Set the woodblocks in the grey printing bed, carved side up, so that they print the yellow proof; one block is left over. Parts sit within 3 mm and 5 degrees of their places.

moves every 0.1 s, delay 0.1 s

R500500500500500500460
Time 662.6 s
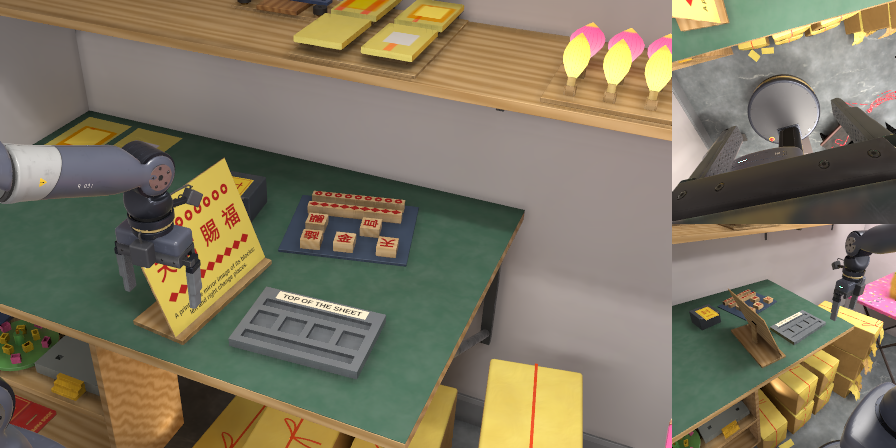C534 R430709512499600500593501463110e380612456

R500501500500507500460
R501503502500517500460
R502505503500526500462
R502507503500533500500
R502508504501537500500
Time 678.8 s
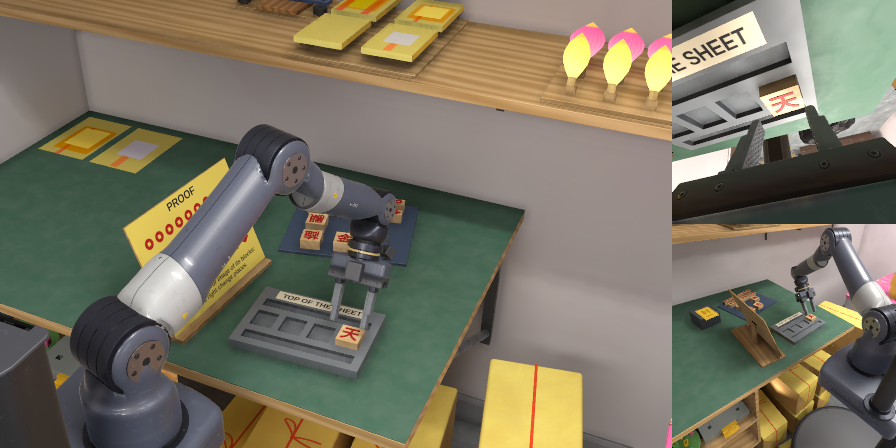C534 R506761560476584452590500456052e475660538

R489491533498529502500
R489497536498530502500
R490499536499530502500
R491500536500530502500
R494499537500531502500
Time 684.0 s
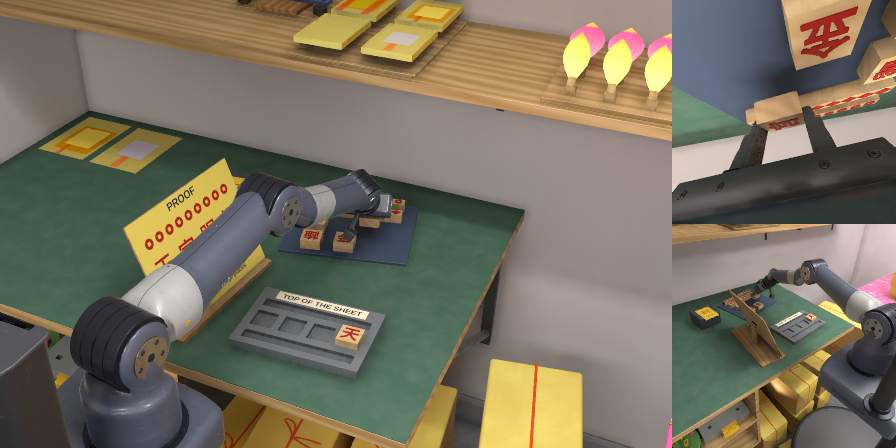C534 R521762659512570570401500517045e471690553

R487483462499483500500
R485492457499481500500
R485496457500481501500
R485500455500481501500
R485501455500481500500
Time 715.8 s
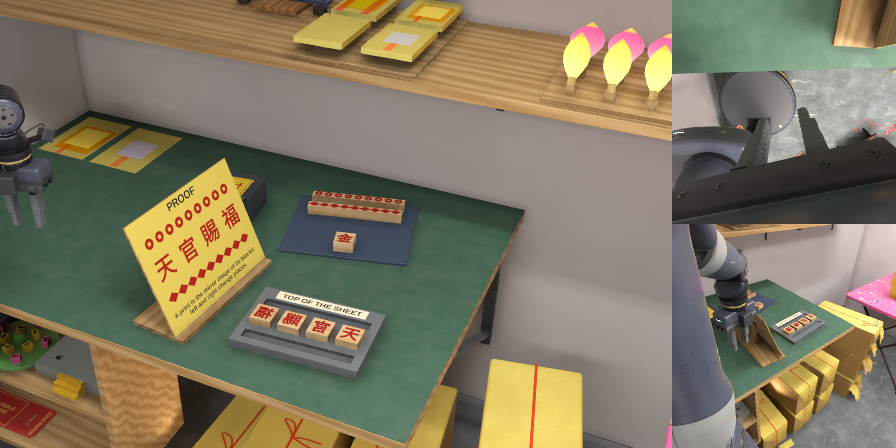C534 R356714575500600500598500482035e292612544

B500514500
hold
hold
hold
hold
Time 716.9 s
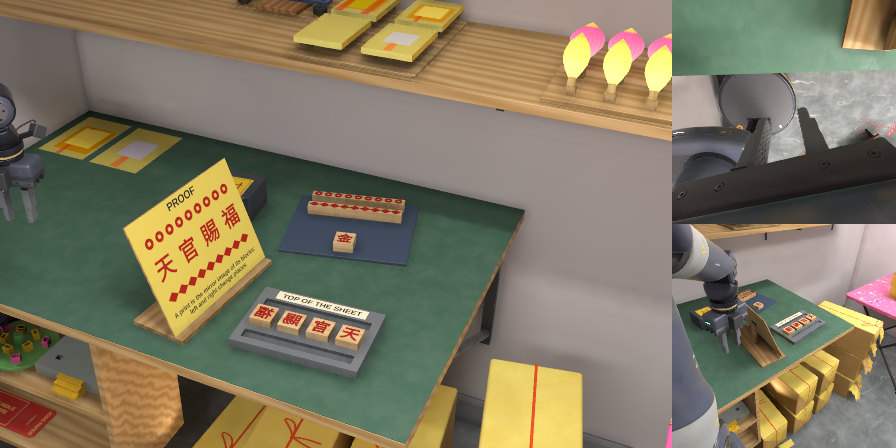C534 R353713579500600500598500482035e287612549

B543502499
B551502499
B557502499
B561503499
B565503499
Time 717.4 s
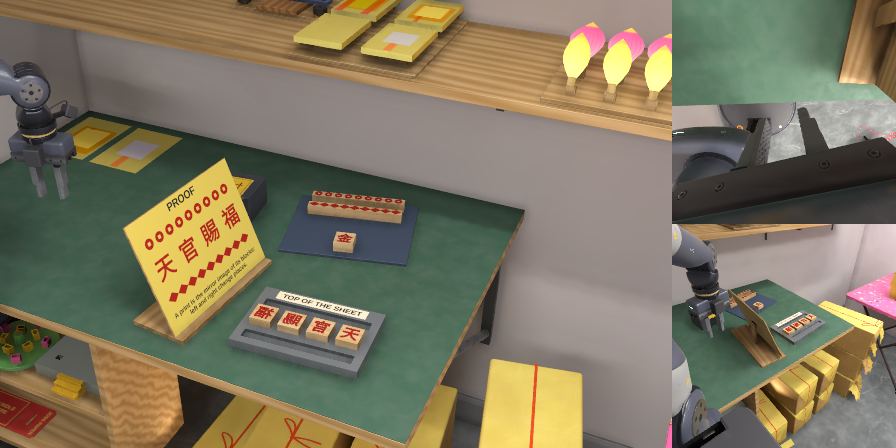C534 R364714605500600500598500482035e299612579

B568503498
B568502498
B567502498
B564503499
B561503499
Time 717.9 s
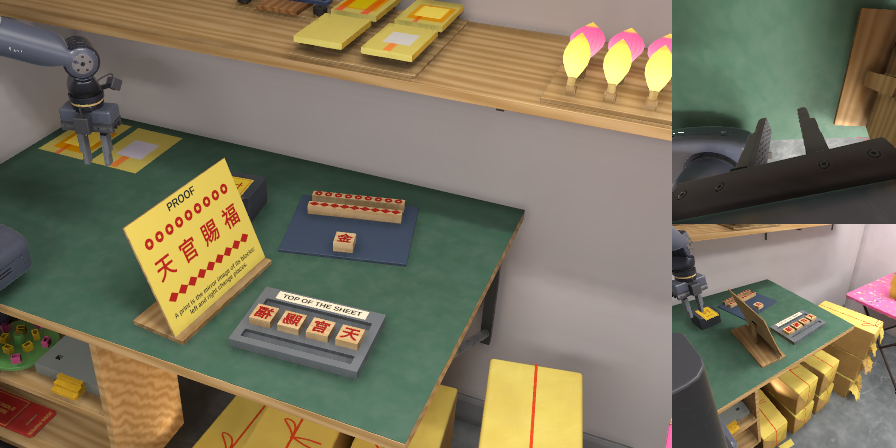C534 R378714636500600500598500481035e311612606

B556502499
B551502499
B544502499
B534501499
B524501499
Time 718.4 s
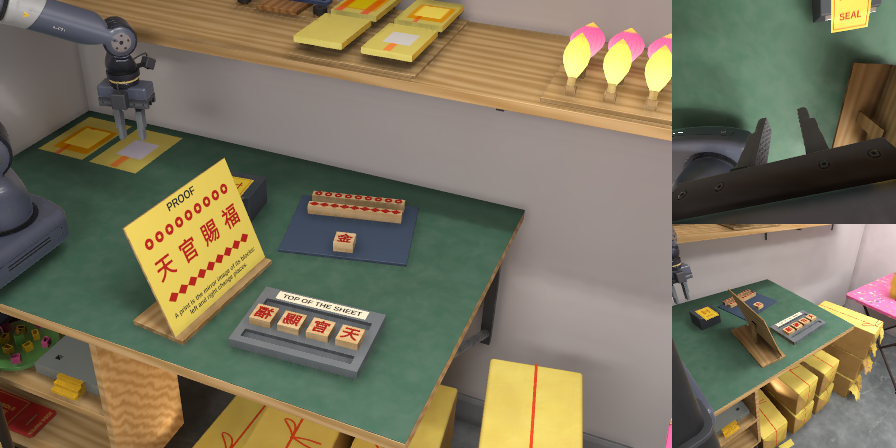C534 R389714663500600500598500481035e323612633

B515501500
hold
hold
R502499497 B500500500
R514497492
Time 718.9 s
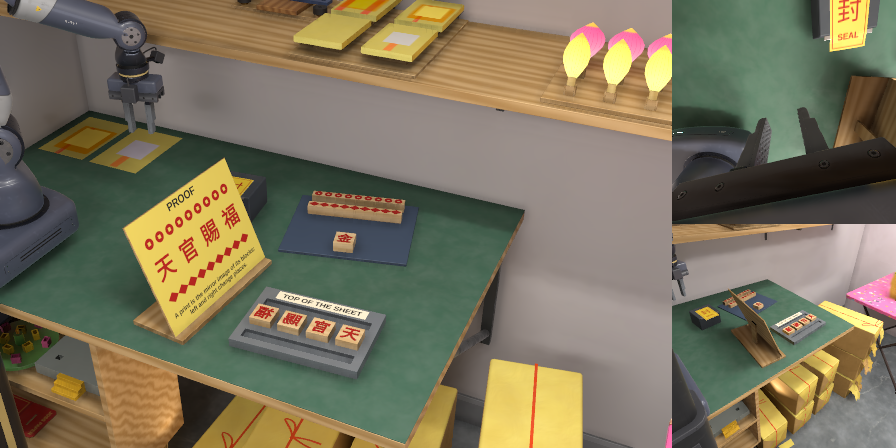C534 R392714669500600500598500481035e326612639

R527494484
R538492476
R543490473
R547490471
R546490472
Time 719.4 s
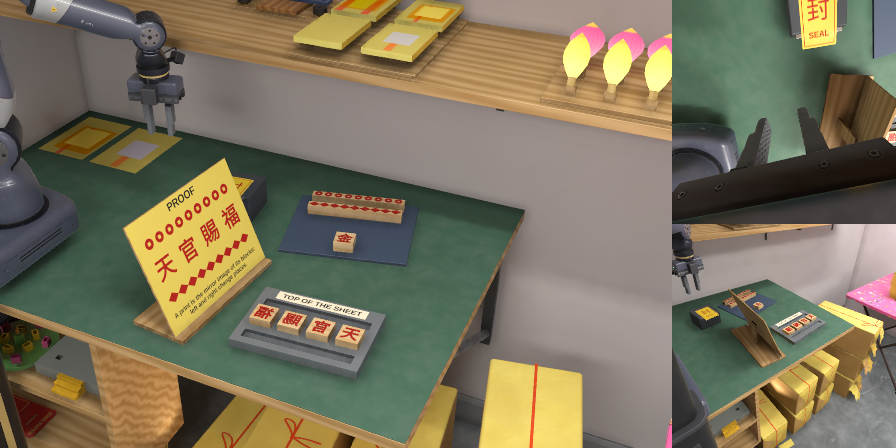C534 R407710659500600500598500481035e335612641

R546490471
R546490471
R546492473
R547496474
R548502477
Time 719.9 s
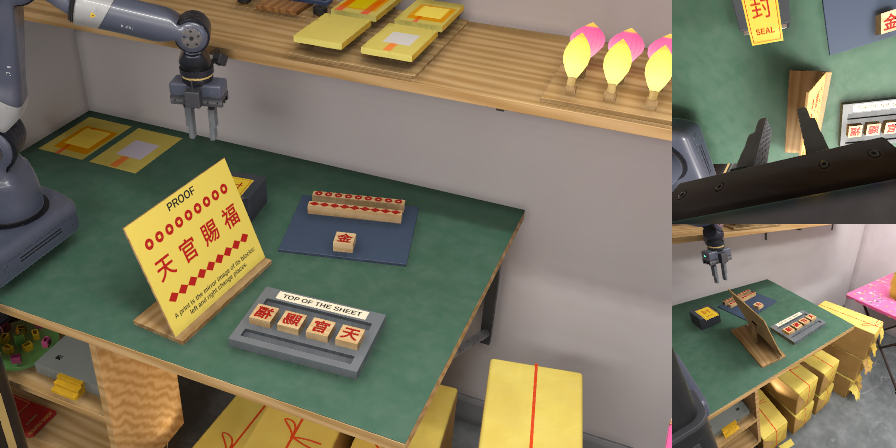C534 R436705642500600501598500481035e358619639

R548509480
R549518484500503499500
R546526490501508499500
R542533496504516498500
R539537501506523497500
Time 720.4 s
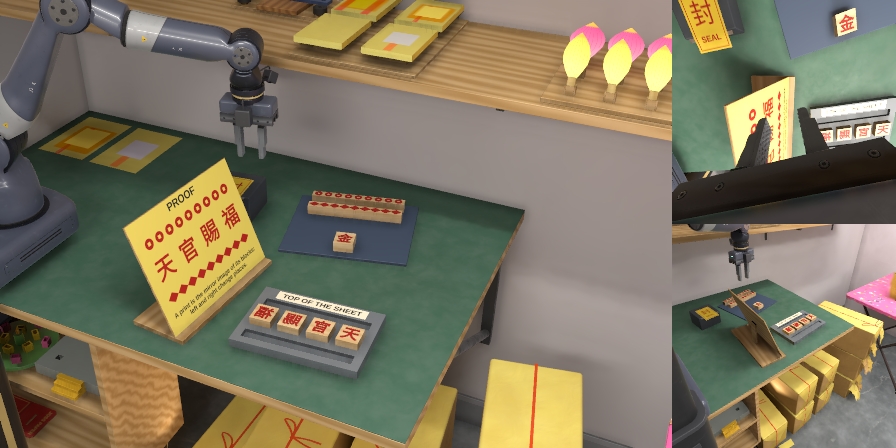C534 R462714634500600502596500473035e382634635

R536540504506526496500
R535542506506527496500
R535543508506528495500
R535542510505527494500
R534539516505527494500
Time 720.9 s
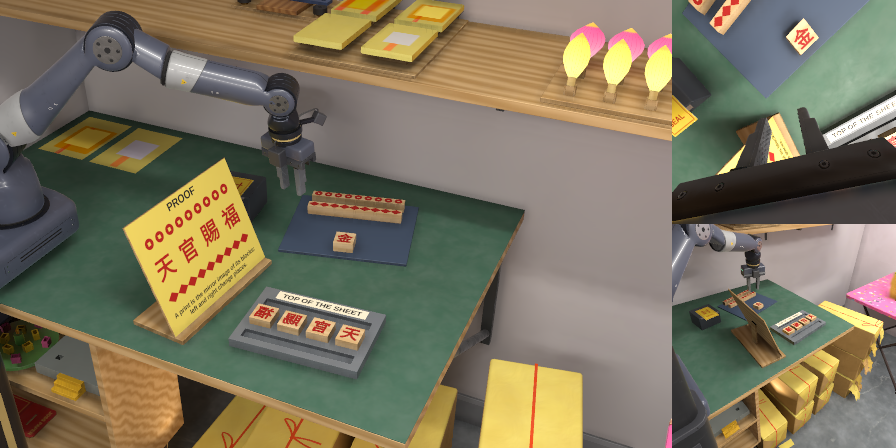C534 R482737636510599511572500431035e398652634

R533536523505527493500
R533533532504527492500
R530527537503527493500
R526521544503527492500
R523515548502527492500
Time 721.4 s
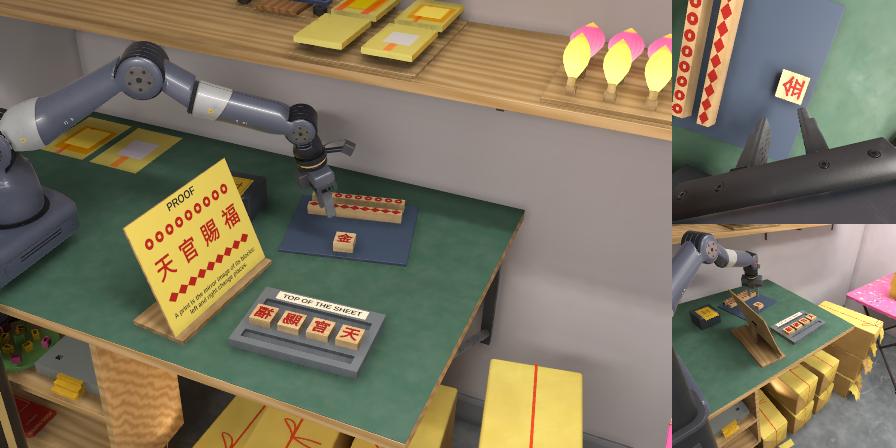C534 R498754648524597509534500406035e405666640

R520509550501527492500
R517507548500525492500
R513505542500522493500
R509503532500517495500
R505500517500509497500
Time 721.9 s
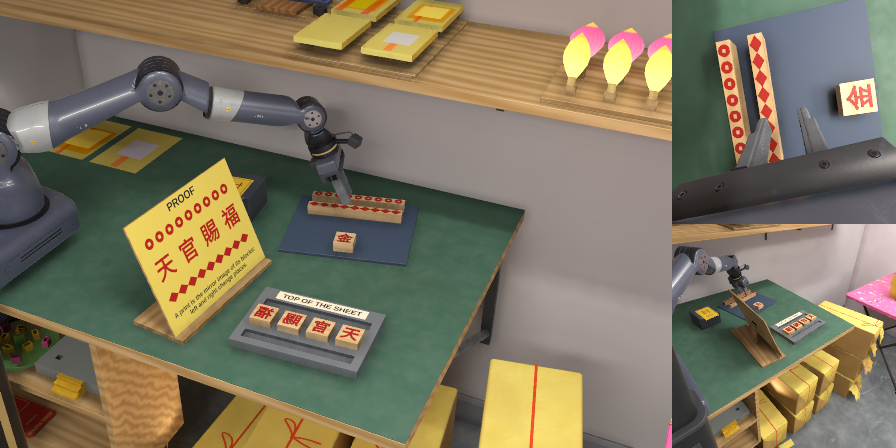C534 R510760675539592493484499401035e408684660

hold
hold
hold
R499499500
hold
R500504500
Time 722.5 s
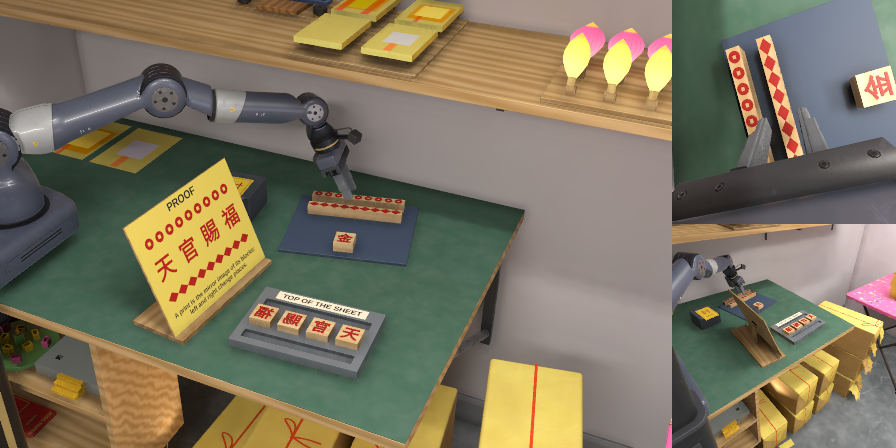C534 R511760677540591491480500402035e408685661

R502511501501500500500
R502516502
R501517501
R499515500500500499500
R499514499
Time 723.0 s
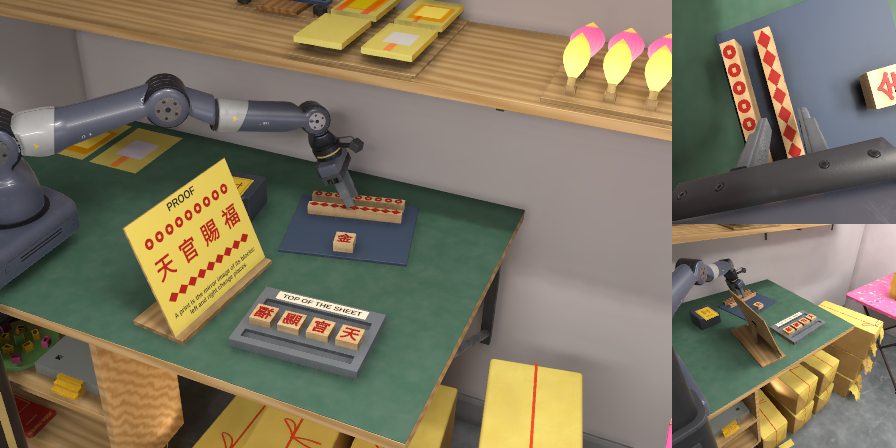C534 R512768678540591492480500402035e409692661

R499510500
R499508500
R499504500
R499501500
hold
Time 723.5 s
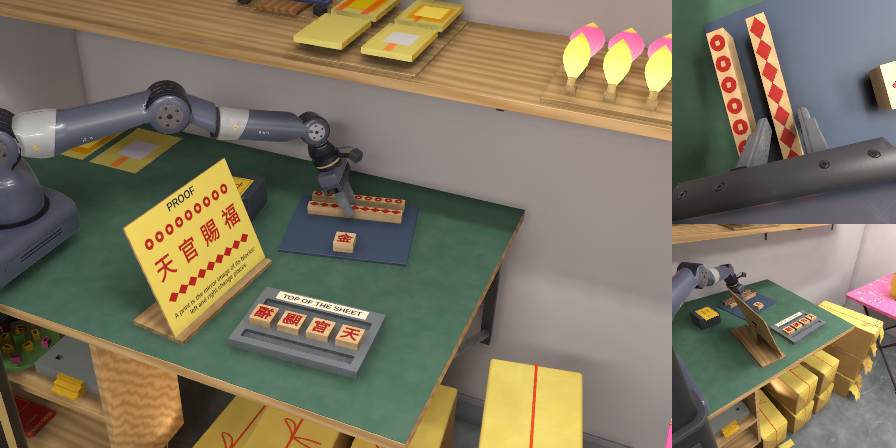C534 R512773678540591492480500402035e410695661

R499499500500500500477
hold
hold
hold
hold
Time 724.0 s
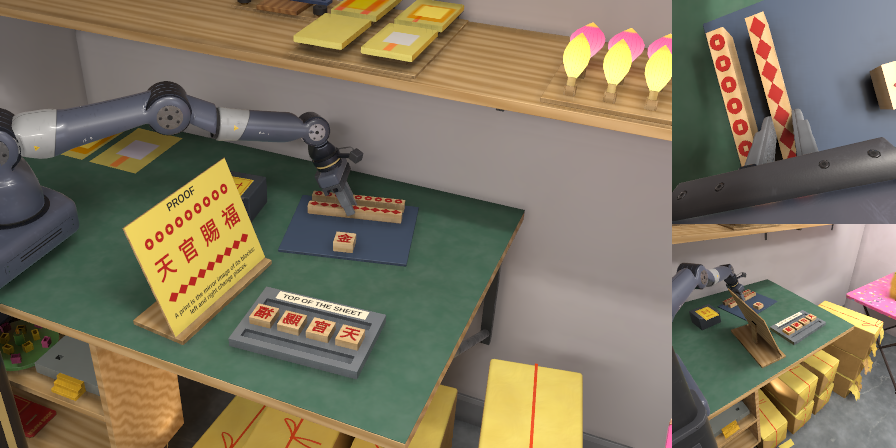C534 R512773678540591492480500402021e410696661

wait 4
R499498499
R498497499
hold
hold
hold
R499490500
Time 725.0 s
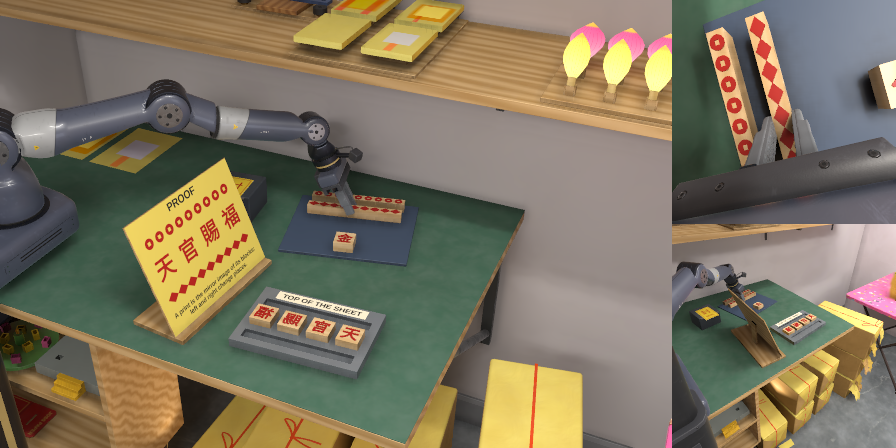C534 R511772678540591492480500402021e410694661

R498480498
R497472491
R494471480500501500500
R491477466500502500500
R488488454500503500500
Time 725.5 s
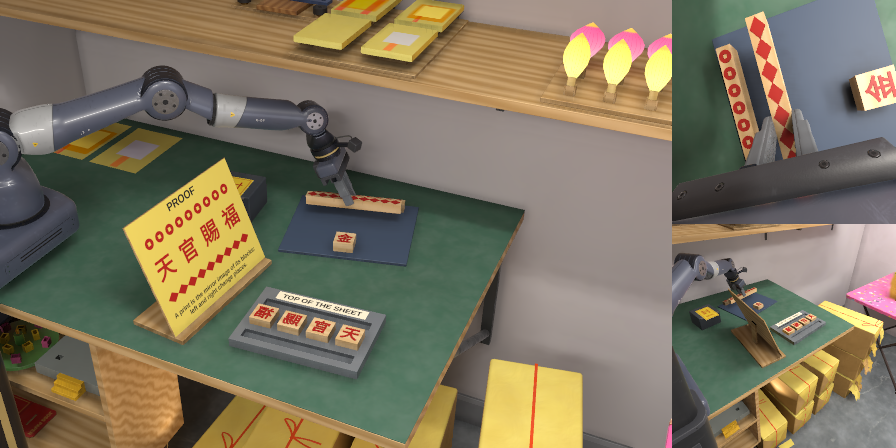C534 R510763674540591492479500402021e408684659

R487496449500503500500
R486498448500503500500
R486498449500503500500
R486499448500503500500
R487499450500502500500
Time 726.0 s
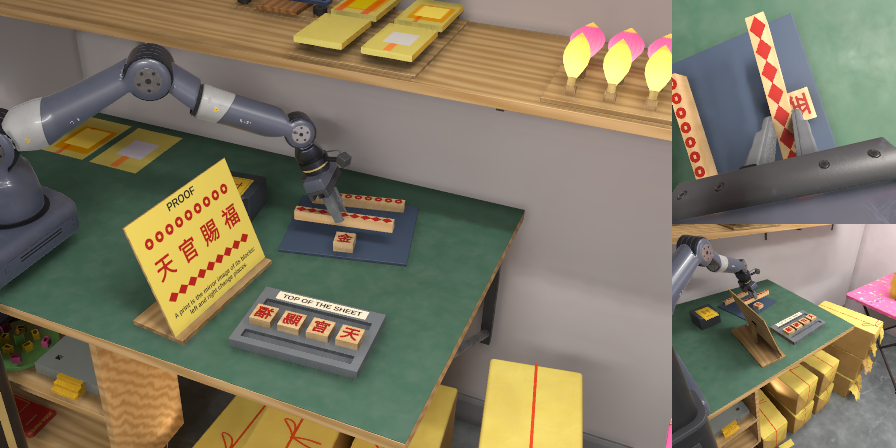C534 R504760647540591490474501404021e406667646

R486499450499503500500
R486498448499503500500
R486498449500503501500
R486498448500503500500
R485499450500503500500
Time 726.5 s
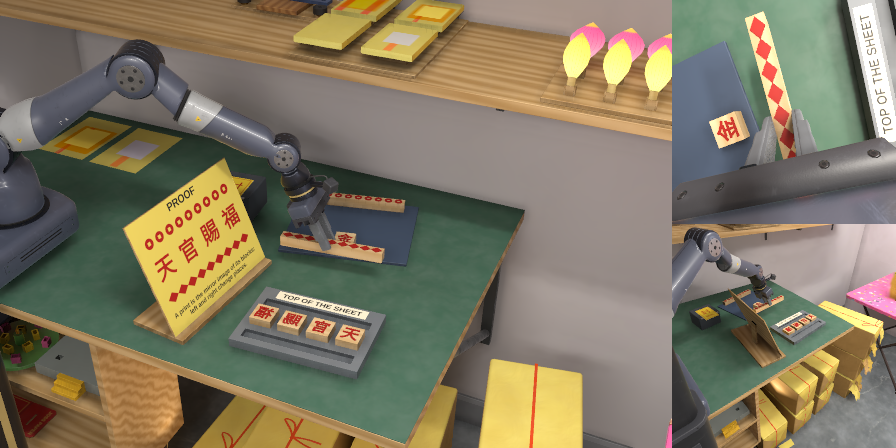C534 R497760619539591488469500405021e403661632

R485499448499503500500
R486498449499503500500
R485499449
R486499450500501500500
R486499450500501500500
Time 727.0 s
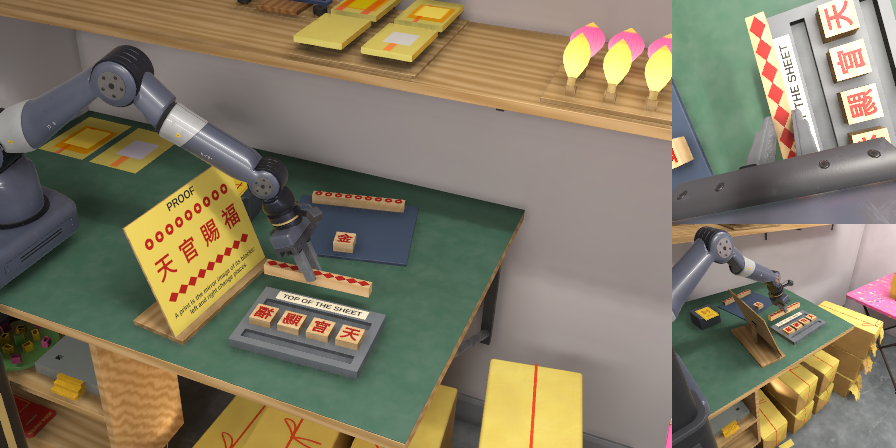C534 R489760591538591485465500406021e399658617

R485499449
R486499451
R486498452
R488498459
R491499470
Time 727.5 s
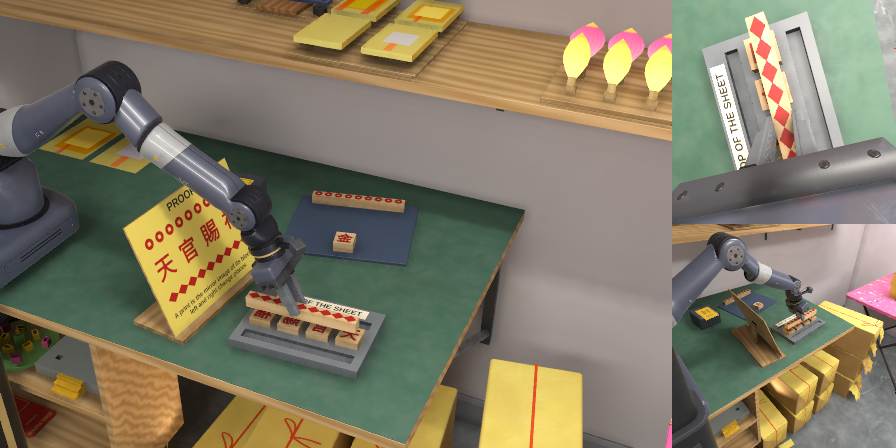C534 R482760564538591486464500407021e395661603

R495499485
hold
hold
hold
hold
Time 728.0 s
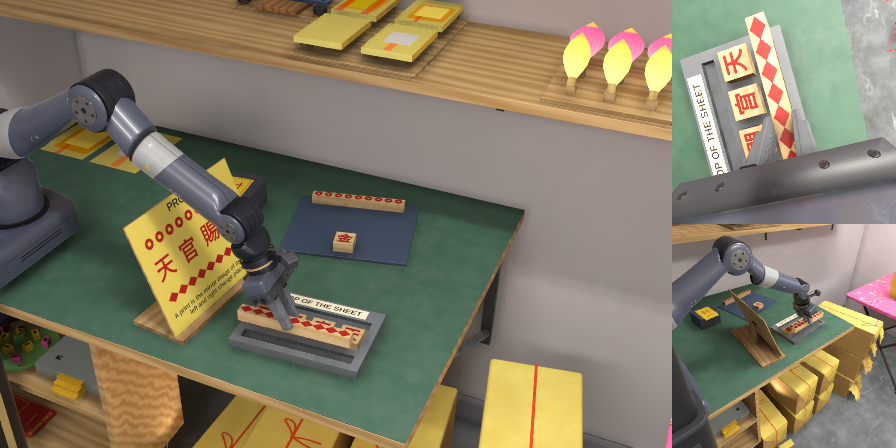C534 R480759556538591485464500407021e393662599

hold
R500499501
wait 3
R501506501497500500500
R502513501493500501500
R501515501492500502500
R501512501492500501500
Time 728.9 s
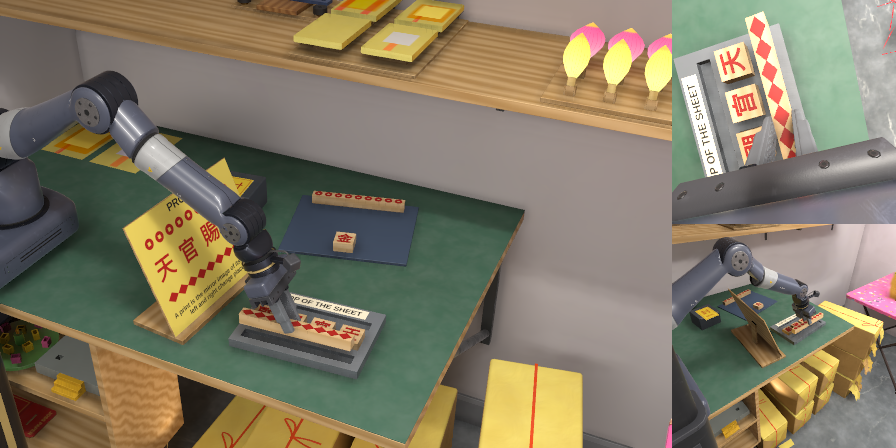C534 R480762556537591481464495407021e395664600

R500509500
R499508501
R499506501
R499504502
R498502503
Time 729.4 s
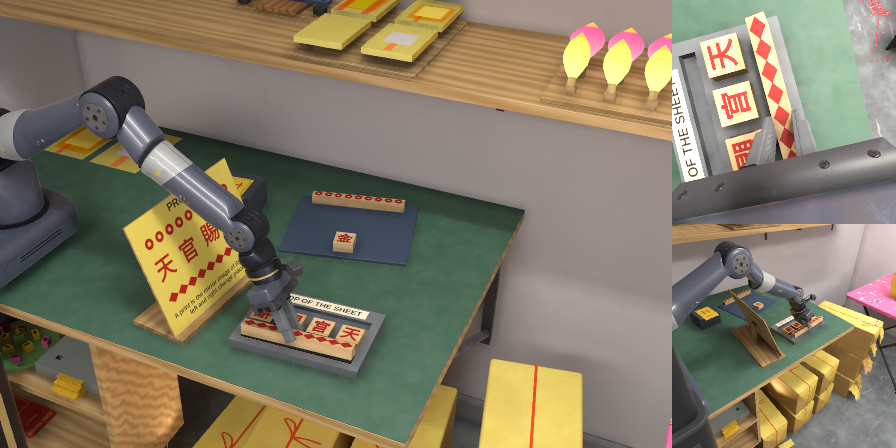C534 R481768556536590475464489407021e397667601

R497501505
R498502504502500500500
R498504502505500499500
R499506500508501499500
R499507499509500498500
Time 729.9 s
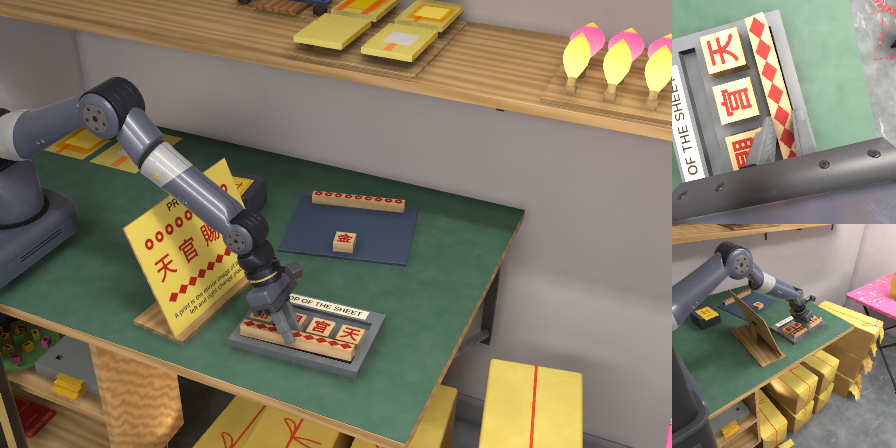C534 R480769557537590478464492407021e397667600

R499505500506500499500
hold
R499499501500500500500
hold
hold
R500500501500500500510
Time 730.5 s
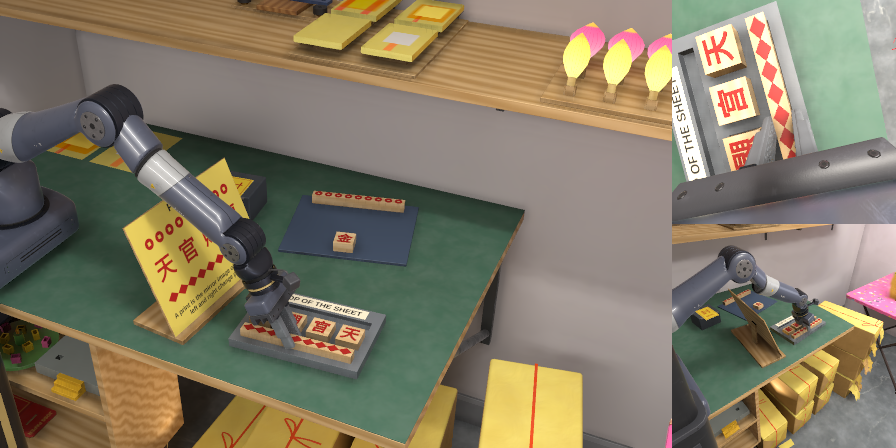C534 R480771556539591485464500407021e396669598

R500500501500500500509
hold
hold
R499497500
R499488500
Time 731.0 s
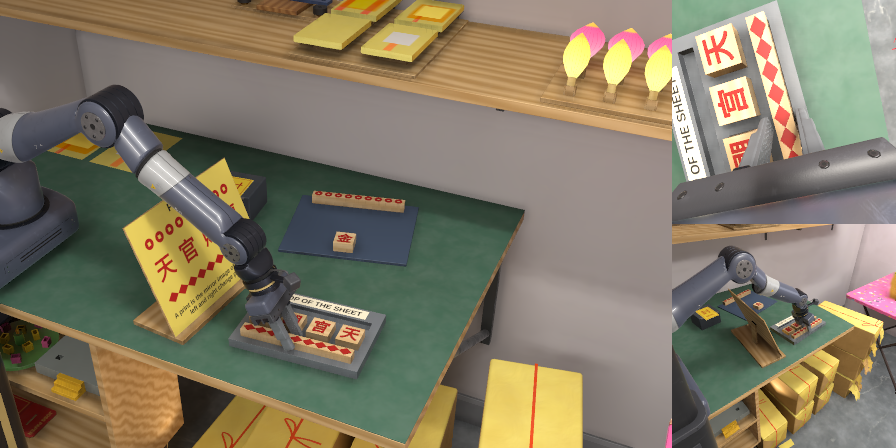C534 R480771556538591485464500407030e397669598

R499478502
R503471513
R508469526500500500504
R513477539
R515488546500499500500
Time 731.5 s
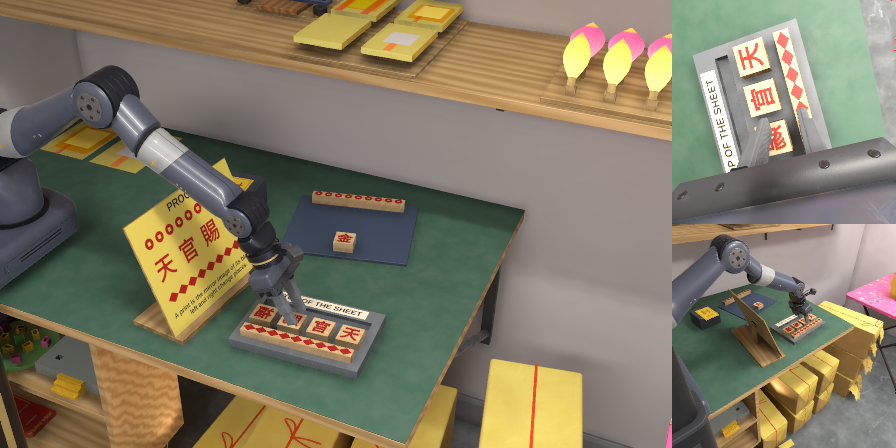C534 R483759564539591485464500407034e395662602

R517494550500498499500
R517496550500498498500
R516498551500498499500
R516499551499498499500
R517500550499498499500
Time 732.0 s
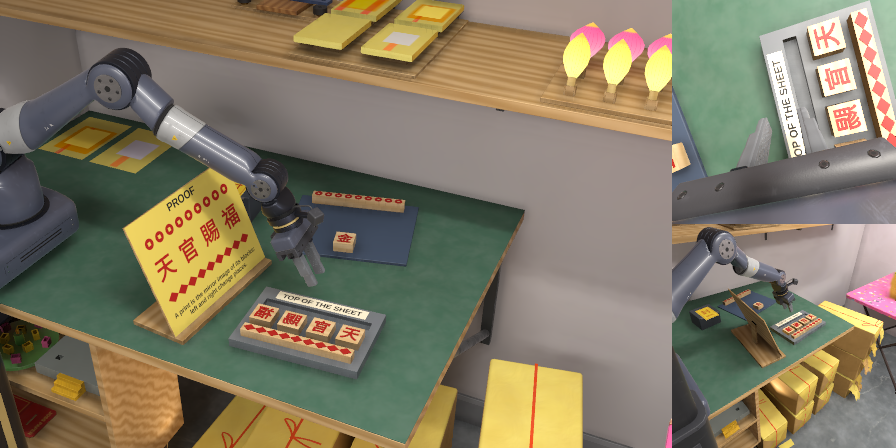C534 R492757591540591486467500406034e399659616

R517500552500498499500
R516499550500498498500
R516499550500498498500
R517500551500498499500
R518500551500498499500
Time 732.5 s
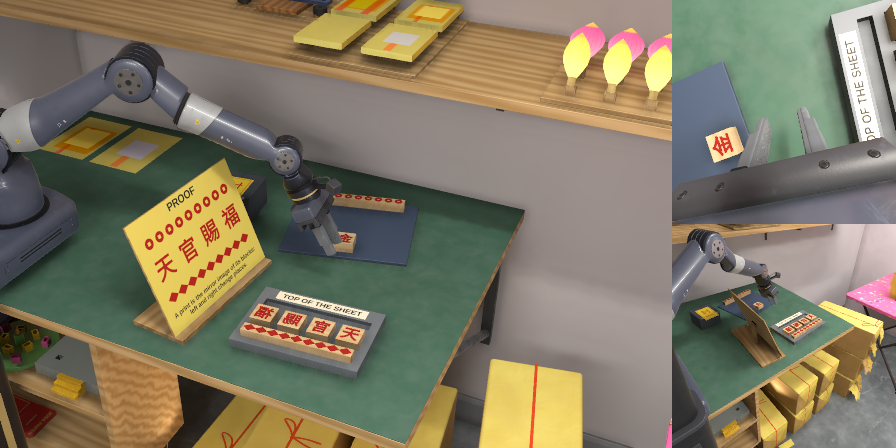C534 R502757618543589487470500405034e403662630

R518500551500498498500
R516500550500498498500
R516500550500498499500
R515500549500498499500
R513501551500498498500
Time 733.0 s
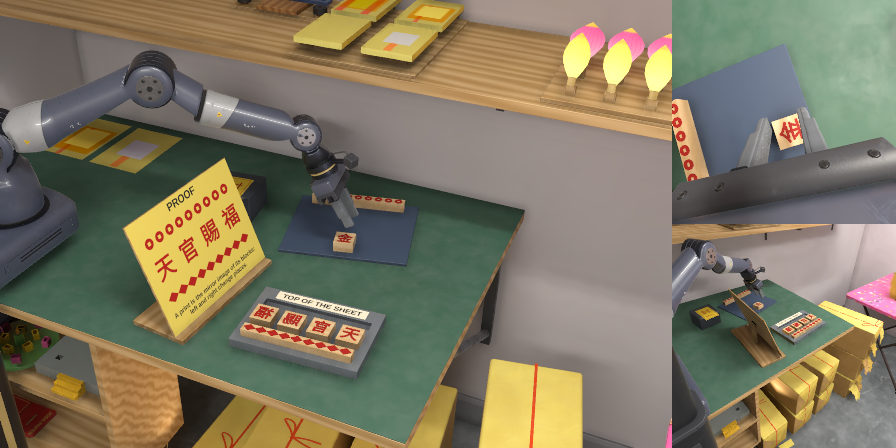C534 R512758646545589488473500404034e407671644

R511500552500498498500
R507501551500498499500
R503501553500498499500
R497502552500498498500
R492502550500498498500
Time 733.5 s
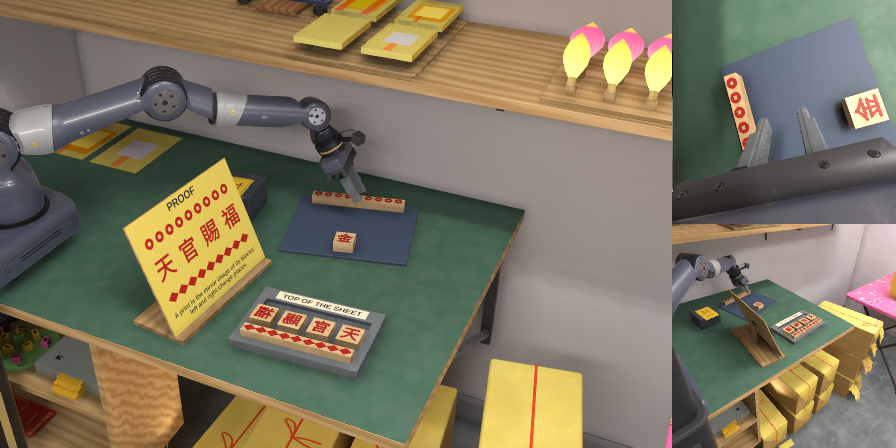C534 R516759674547588489477500403034e409685659

R490502542500498499500
R491501531
R494500515500499499500
R497499504
R499498499
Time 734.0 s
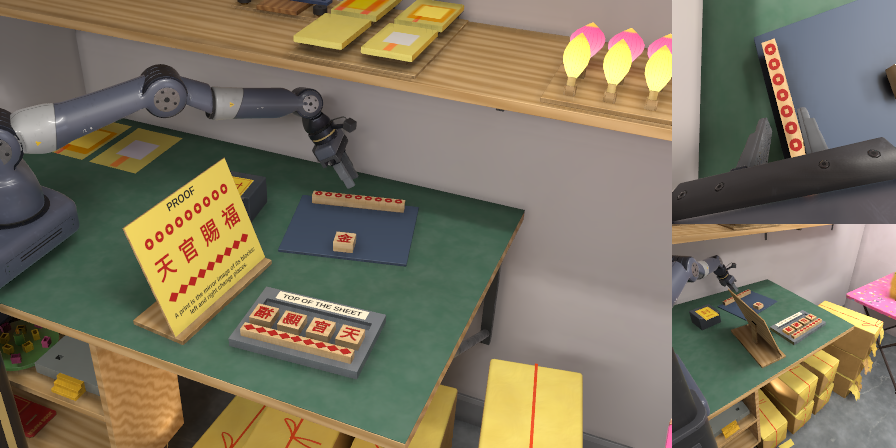C534 R512760691549587490479500402034e407689668

hold
R499500499
R499507498
R500514498
R500518498
R500517499
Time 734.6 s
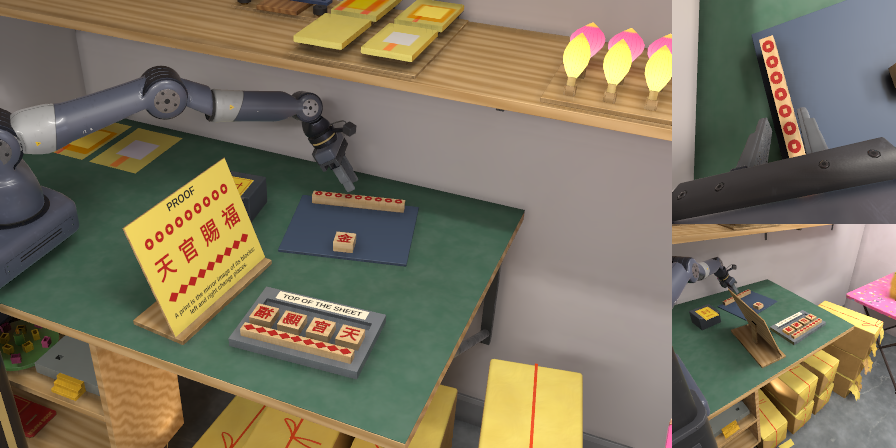C534 R512763691549587490480500402034e407690668

R499515499
R499512500
R499510500
R499506500
hold
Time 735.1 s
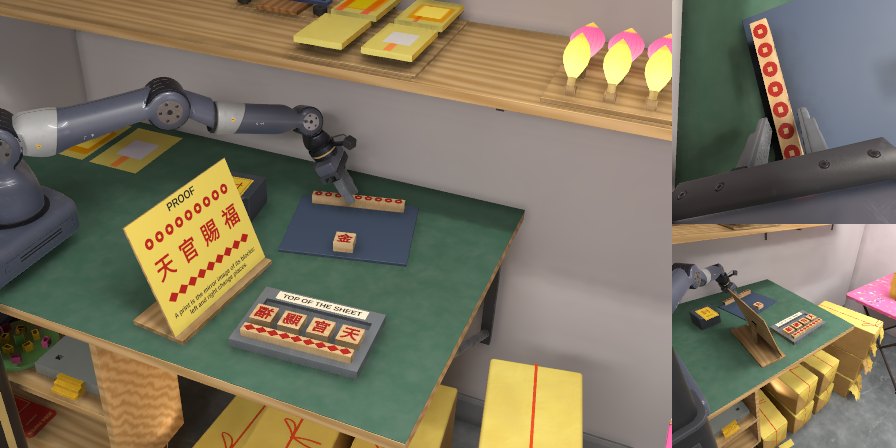C534 R513772690549587490480500402034e408697669

hold
R499498499500500500478
hold
hold
R499499500
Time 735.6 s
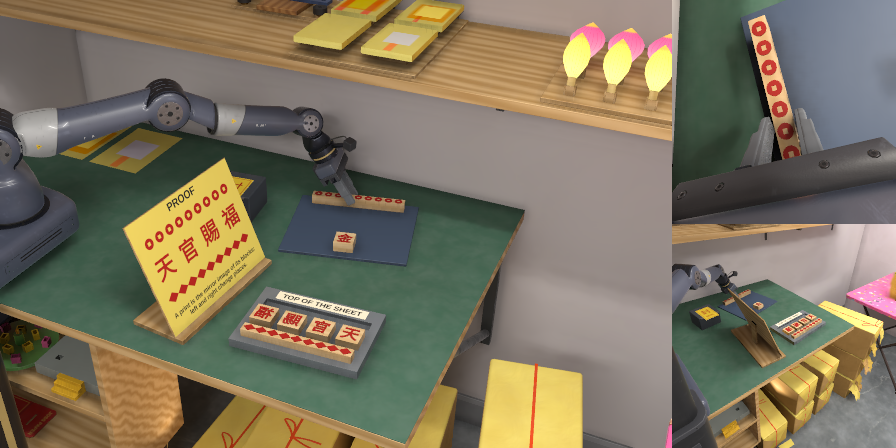C534 R512772690549587490480500402024e408697668

hold
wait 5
R499499499
hold
hold
R499490499
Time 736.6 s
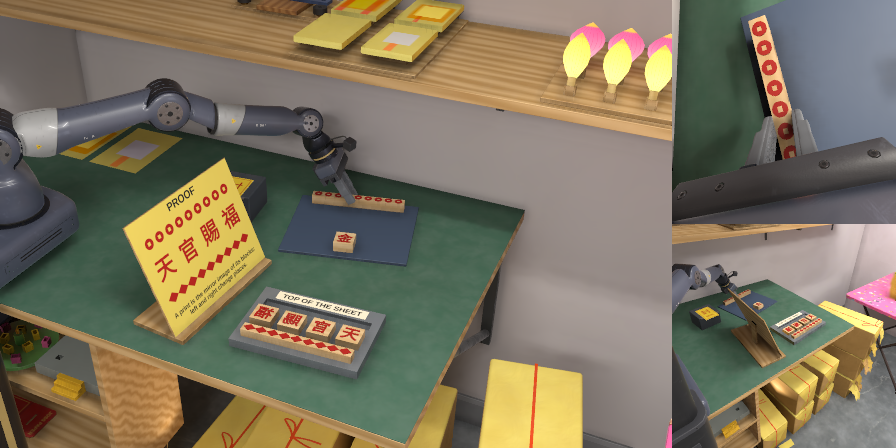C534 R512772690549587490480500402021e408697669

R499481497
R502471490
R504469480500501500500
R507477465500503500500
R508490454500504500500
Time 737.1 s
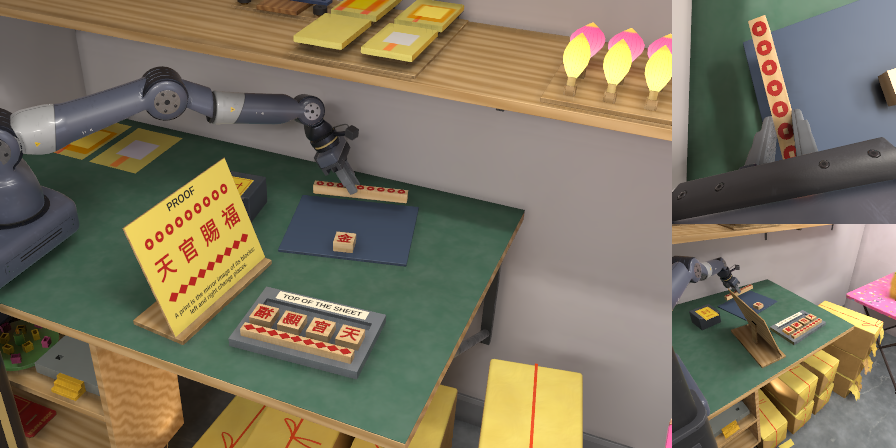C534 R514761684549587489479500402021e407689666

R503497449500504500500
R496494449500503499500
R490493448500504499500
R486494448500504500500
R484494449500504500500
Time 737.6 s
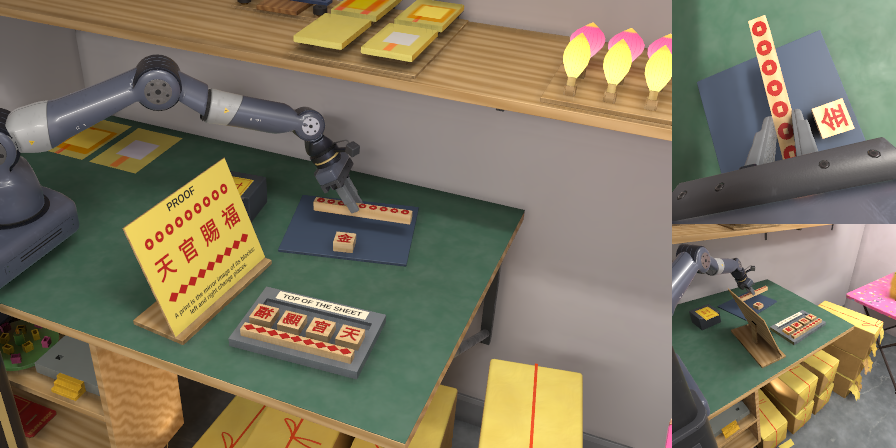C534 R513759656548587486471500404021e408677653

R483494449499504500500
R482496450499504500500
R482498451500504500500
R482498449500503500500
R483499451
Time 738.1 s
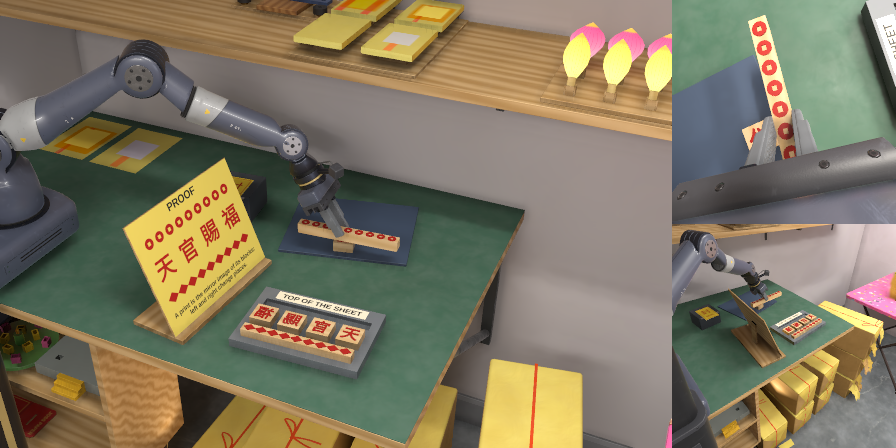C534 R504757629547586482465500406021e404664640

R483500450
R483500451
R482501449
R483501452
R482502451
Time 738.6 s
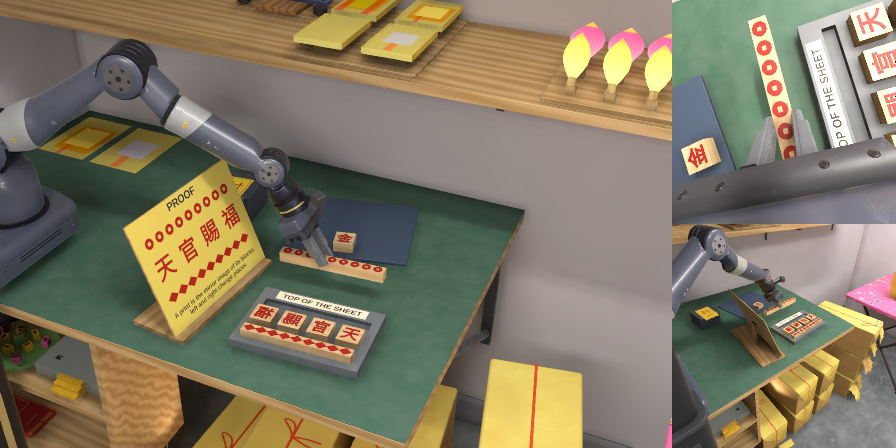C534 R494758599547587482464500407021e400657622

R483501453
R485501459
R489500470
R494500485
hold
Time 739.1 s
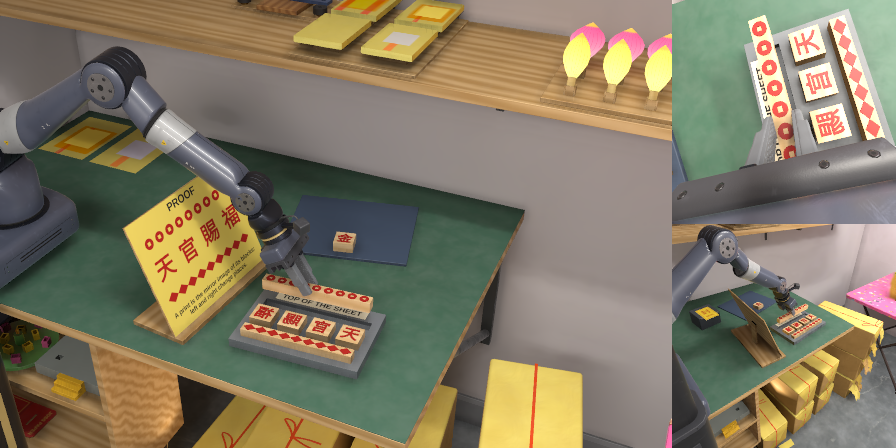C534 R488759581547587482464500407021e396657612

hold
hold
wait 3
R500498501
hold
hold
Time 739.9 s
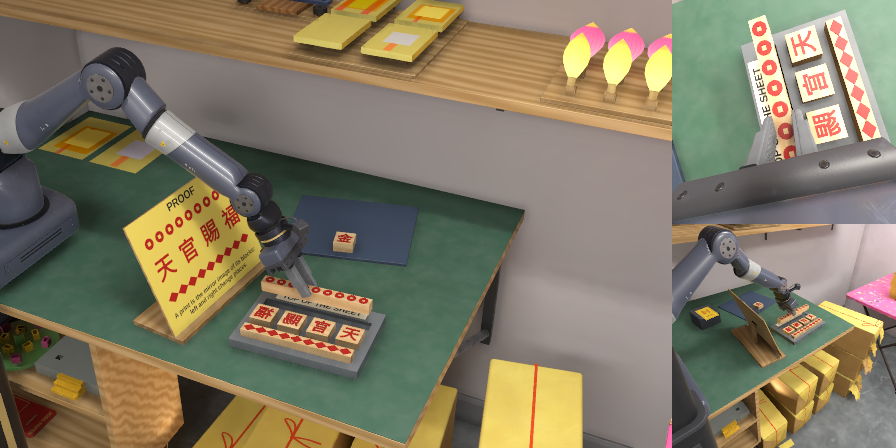C534 R488759581547587482464500407021e397657612

hold
R499506501503501498500
R500513501506501497500
R500515500507501496500
R500513500506500496500
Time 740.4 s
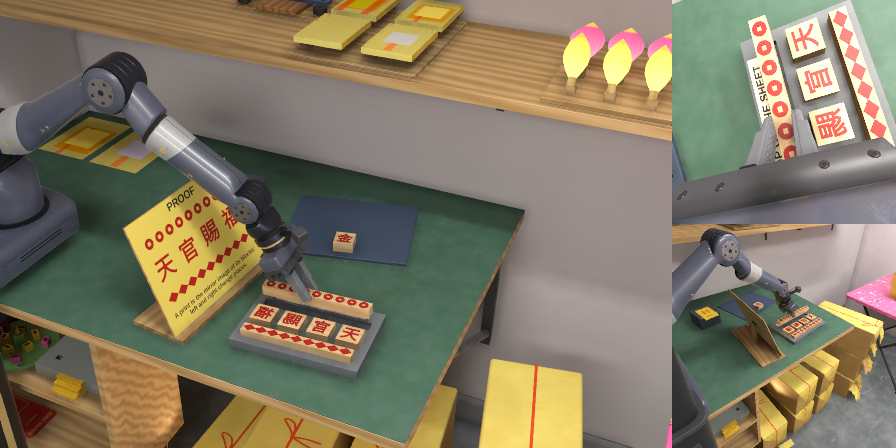C534 R488764581550586488463508407021e397660610

R499510500504500497500
R499508500
R499505501
R498504501
R497502500
